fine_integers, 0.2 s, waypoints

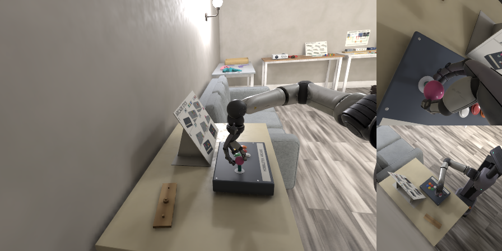R 382 -335 108, -43 33 -84, 67 -51 -54, 38, tips 12 14 105, 20 65 106, 5 65 105, -8 34 55. Base. Camera 542 379 553, 3 -93 -37, -100 0 -9
38199,-33469,10771,-23347,-11562,3454,3849,1241,1380,10457,2023,6515,10575,550,6461,10494,-816,3377,5526,0,0,0

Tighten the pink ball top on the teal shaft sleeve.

38207,-33413,10704,-19354,-18433,5476,2919,1241,1880,10457,2023,5915,10575,550,6061,10494,-818,3377,5537,-2,14,0
